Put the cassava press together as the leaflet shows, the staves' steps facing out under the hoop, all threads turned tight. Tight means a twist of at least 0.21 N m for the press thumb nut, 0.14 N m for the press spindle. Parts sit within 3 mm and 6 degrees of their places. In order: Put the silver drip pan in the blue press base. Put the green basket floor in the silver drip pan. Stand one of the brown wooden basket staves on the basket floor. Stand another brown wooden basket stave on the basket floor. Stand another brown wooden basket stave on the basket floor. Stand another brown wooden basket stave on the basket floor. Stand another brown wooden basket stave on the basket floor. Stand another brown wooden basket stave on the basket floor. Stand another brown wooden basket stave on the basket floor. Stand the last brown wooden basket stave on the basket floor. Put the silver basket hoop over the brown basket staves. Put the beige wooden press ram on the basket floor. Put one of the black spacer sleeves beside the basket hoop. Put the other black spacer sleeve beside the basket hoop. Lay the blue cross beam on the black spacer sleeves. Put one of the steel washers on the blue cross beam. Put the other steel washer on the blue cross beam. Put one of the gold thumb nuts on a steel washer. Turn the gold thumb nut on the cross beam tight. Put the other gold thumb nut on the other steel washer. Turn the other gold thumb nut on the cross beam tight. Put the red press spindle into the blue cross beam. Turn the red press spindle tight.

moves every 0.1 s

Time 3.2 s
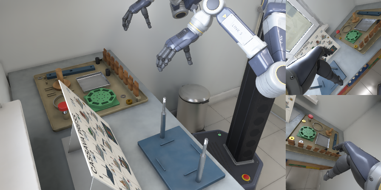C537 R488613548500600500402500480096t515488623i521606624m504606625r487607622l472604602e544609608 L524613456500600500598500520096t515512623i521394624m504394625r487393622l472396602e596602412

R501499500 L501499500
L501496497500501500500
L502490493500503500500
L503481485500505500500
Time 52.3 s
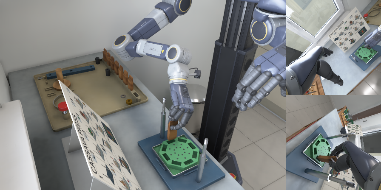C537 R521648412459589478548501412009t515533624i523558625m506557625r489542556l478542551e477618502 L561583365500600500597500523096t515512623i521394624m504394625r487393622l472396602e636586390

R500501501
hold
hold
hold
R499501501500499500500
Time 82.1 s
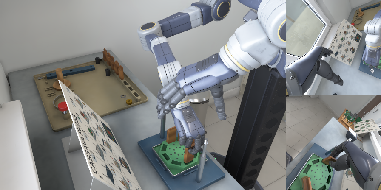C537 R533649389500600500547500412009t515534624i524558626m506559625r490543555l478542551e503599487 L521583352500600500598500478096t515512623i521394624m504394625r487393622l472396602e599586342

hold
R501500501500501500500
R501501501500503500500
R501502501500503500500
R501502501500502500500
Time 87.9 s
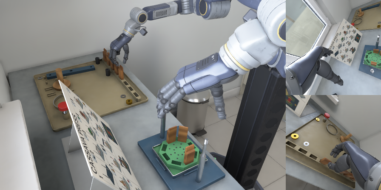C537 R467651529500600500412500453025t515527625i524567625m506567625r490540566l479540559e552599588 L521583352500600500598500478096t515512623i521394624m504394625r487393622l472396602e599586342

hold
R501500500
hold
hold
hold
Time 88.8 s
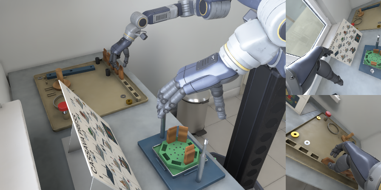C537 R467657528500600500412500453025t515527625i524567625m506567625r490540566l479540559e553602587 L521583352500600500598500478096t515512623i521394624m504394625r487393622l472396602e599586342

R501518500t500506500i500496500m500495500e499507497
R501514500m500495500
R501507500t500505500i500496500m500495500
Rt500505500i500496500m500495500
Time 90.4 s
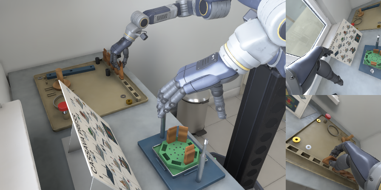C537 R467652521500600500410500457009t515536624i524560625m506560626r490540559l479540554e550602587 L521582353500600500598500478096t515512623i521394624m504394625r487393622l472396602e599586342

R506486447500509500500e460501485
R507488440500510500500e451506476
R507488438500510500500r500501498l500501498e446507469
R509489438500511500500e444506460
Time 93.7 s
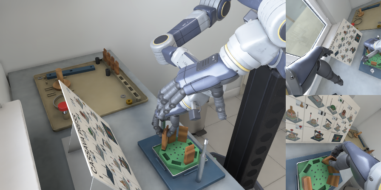C537 R514649404499600501403499526009t516536624i523560625m506559625r490543556l478542551e516605471 L521583352500600500598500478096t515512623i521394624m504394625r487393622l472396602e599586342

R500503502
R501505501500499500500
R501507501
R501508501
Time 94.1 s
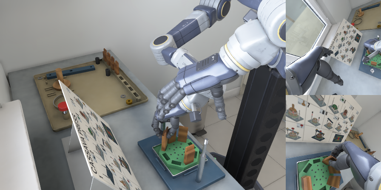C537 R514652404499600501403499524009t516536624i523560625m506559625r490543556l478542551e516606471 L521583352500600500598500478096t515512623i521394624m504394625r487393622l472396602e599586342

R501509501e501500499
R501508501
R500504501500500500500
R500501502
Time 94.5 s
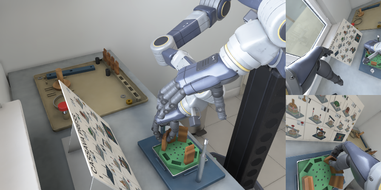C537 R514655404499600501403499524009t516536624i523560625m506559625r490543556l478542551e516607471 L521583352500600500598500478096t515512623i521394624m504394625r487393622l472396602e599586342

Rt500515495
hold
hold
R501500501t500508498i500496499m500496499
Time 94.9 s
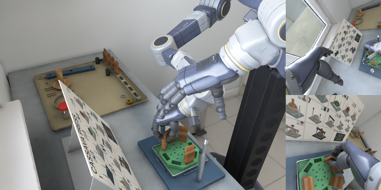C537 R514655404499600501403499524009t515536624i523560625m506559625r490543556l478542551e516607472 L521583352500600500598500478096t515512623i521394624m504394625r487393622l472396602e599586342

Rt501500500i500501500m500499500
Rt500499500i500502500m500501500
Rt500498500i500503500m500503500
Rt500497500i500504500m500504500
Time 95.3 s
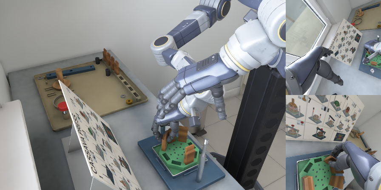C537 R514655404499600501403499524013t516533625i524562625m507561626r490543556l478542551e516607471 L521583352500600500598500478096t515512623i521394624m504394625r487393622l472396602e599586342

Rt500494499i500504500m500505499r500499502l500499501
R501492501t500496499i500501500r501496503l501498505
R500483502m500502500r500499505l500499504
R495472507500499500500i500500501r500499503l501498504
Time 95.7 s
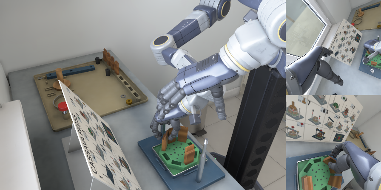C537 R514652404499600501403499524022t516529624i524565625m507566625r490540559l478540554e516605471 L521583352500600500598500478096t515512623i521394624m504394625r487393622l472396602e599586342

R488466514500498500500t500498500i500502500m500501500r500501505l500499504
R477466523500496500500l501499504
R467469532500494500500r500501503e470480535
R462470536500493500500r500500502e466463542
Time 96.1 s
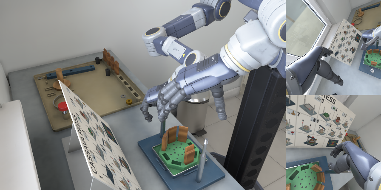C537 R504638413499600501402499518024t515527624i524566625m507567625r490541564l479539559e506599481 L521583352500600500598500478096t515512623i521394624m504394625r487393622l472396602e599586342

R462471537500493500500l500500501e469450546
R463471537500493500500e476450550
R463471537500493499500r500499501e484465550
R463472539500493499500e491482549
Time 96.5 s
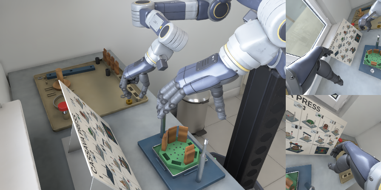C537 R486625429499600500400499507025t515527624i524567625m507567625r490541565l479539560e495580503 L521583352500600500598500478096t515512623i521394624m504394625r487393622l472396602e599586342

R464475541500493500500e495490551
R466479545500492500500e499493555
R469483549500492500500e504495557
R472489552500492500500e509500559
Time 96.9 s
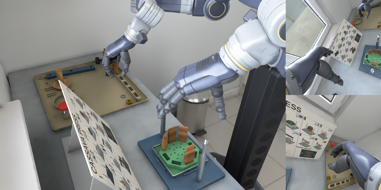C537 R471616448499600500400499495025t515527624i524567625m507567625r490540566l479539560e494576528 L521583352500600500598500478096t515512623i521394624m504394625r487393622l472396602e599586342

R475493554500492500500e514507558
R478497555500492500500e519516555 Le497500500
R481502557500491500500e524518554
R485508558500491500500e529518551
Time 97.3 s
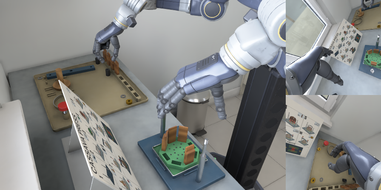C537 R460614472499600500402500482025t515527624i524567625m507567625r490540566l479539560e502581553 L521582352500600500598500478096t515512623i521394624m504394625r487393622l472396602e599586342

R490513558500492500500e533519547
R494517557500492500500e537521543
R498521556500492500500e541522539
R501525555500493500500e543523533
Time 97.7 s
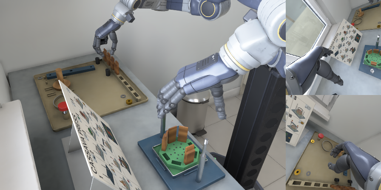C537 R457622497500600500405500470025t515527624i524567625m507567625r490540566l479539560e519590573 L521583352500600500598500478096t515512623i521394624m504394625r487393622l472396602e599587342

R504527553500493500500e544524527
R505528552500493500500e544523522
R505529553500493500500e542521516
R505528552500493500500e540518512
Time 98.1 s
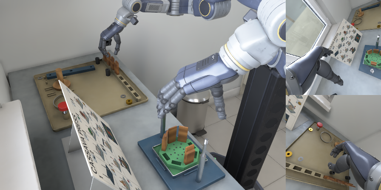C537 R458635521500600500408500460025t515527624i524567625m507567625r490540566l479539560e539601583 L521583352500600500598500478096t515512623i521394624m504394625r487393622l472396602e599587342

R505528550500494500500e534516507
R504525542501495500500e526514503
R503522531501496500500e517510501
R502519517
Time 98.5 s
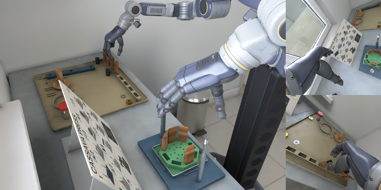C537 R459645538500600500411500454025t515527624i524567625m507567625r490540566l479539560e551607585 L521582353500600500598500478096t515512623i521394624m504394625r487393622l472396602e599587342

R501516506500499500500
R501509501
R501503500
hold
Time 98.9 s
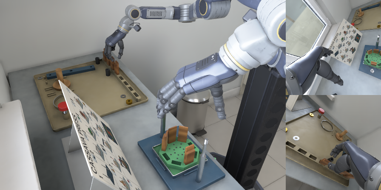C537 R459651541500600500412500452025t515527624i524567625m507567625r490540566l479539560e552609585 L521583352500600500598500478096t515512623i521394624m504394625r487393622l472396602e599587342

hold
hold
R502505500
R502512500
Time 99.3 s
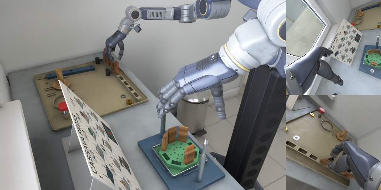C537 R460653540500600500412500452025t515527624i524567625m507567625r490540566l479539560e553610584 L521583352500600500598500478096t515512623i521394624m504394625r487393622l472396602e599587342

R502517500
R502520500500501500500t500503500i500497500m500496500
R502519500i500496500
R501514500t500503500i500496500m500495500
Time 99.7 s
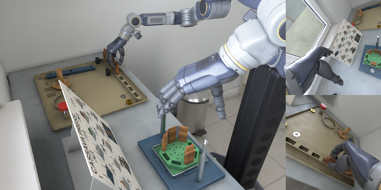C537 R460661540500600500412500453019t516529624i524564625m507563625r490540566l479539560e554614582 L521582352500600500598500478096t515512623i521394624m504394625r487393622l472396602e599587342

R501508500t499503500i500496500m500495500
Ri500496500m500495500
Rt500503500i500496500m500495500
Rt500503500i500496500m500495500
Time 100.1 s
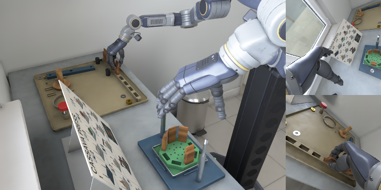C537 R460662540500600500412500453012t515531624i524559625m507558626r490540566l479539560e554616582 L521583352500600500598500478096t515512623i521394624m504394625r487393622l472396602e599587342

Rt500499500i500495500m499500500
Ri500495500
Rt500504499i500499499m500497498
Rt501511497i499497498m500493498r500500498l500501498
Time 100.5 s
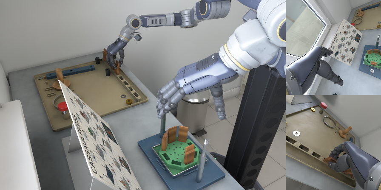C537 R460662540500600500412500453011t515531624i524557625m506557625r490540566l479539560e554615582 L521583352500600500598500478096t515512623i521394624m504394625r487393622l472396602e599587342

R501498501t502517495i498495497m500492497r500500497l501500497
R501491501t502517495i498493498m499492497r500500497l501500497e498492504
R503482499500499500500r500500497l501501497
R509474492500495500500t501515495m499491496r500500497l501500498
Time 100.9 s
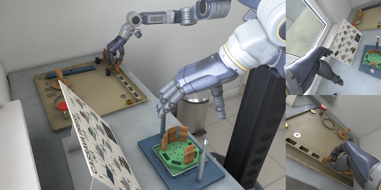C537 R460658540500600500412500452009t515533624i523557625m506557625r490540562l479539556e554613583 L521583352500600500598500478096t515512623i521394624m504394625r487393622l472396602e599587342

R516469482500491500500i499493497r500500497l500500498
R526469471500485500500r500500497l500500498
R534471462500479500500e500489505
R537473458500477500500r500501498l500501498e496488504
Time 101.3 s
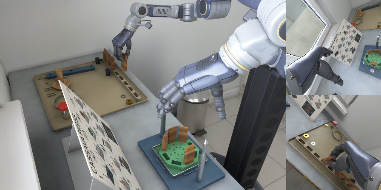C537 R471645528499600500425500434009t515533624i524557625m506557625r491540559l479540553e555608586 L521583352500600500598500478096t515512623i521394624m504394625r487393622l472396602e599587342

R537473457500477499500e491489503
R538473457499477499500e487490501
R538474457499477500500r499501498l500501499e483489499
R537476455500476500500e475489497
